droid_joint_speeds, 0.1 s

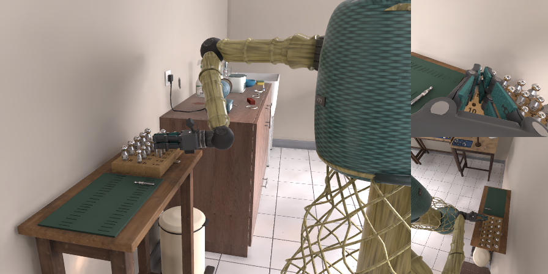R joints 93 46 45 130 -18 99 124, 692 -223 118, 98 -19 -9, -19 -98 -1, 9. Torso joints 694. Camera 631 941 510, -9 -95 -31, -100 9 0

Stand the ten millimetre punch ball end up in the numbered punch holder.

[-0.03, 0.01, -0.07, -0.01, -0.12, 0.05, 0.00, 1.00, 0.000]
